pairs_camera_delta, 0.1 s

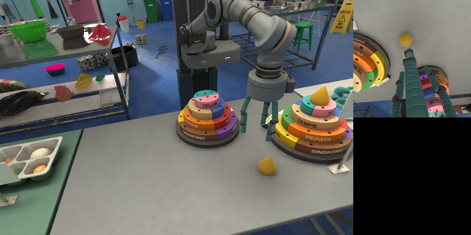R 270 39 660, 11 80 59, -61 53 -59, 77. Base. Camera 582, -10 -81 -57

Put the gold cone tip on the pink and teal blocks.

position x=+27 y=+41 z=-13 rotation rx=-0.9 ry=+0.1 rz=-0.1 | base forward=+0 left=+0 turn_left=+0.0
